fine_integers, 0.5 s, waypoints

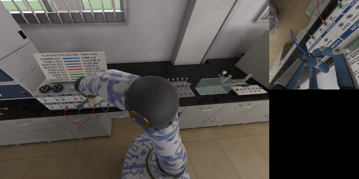R 414 342 237, 38 5 -92, 91 17 38, 14, tips 0 28 101, 8 -1 128, -8 0 129. Base. Head -5 47. Camera 19 145 747, 68 -6 -73, -9 -100 0
41364,34181,23717,18276,21836,4213,1359,0,2842,10149,828,-102,12806,-762,-42,12876,0,0,0,-864,8211

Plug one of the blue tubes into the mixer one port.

42549,43444,15204,19096,19953,4786,1123,0,2834,10155,-646,-87,11771,542,-163,12052,-9,3,0,-869,8211
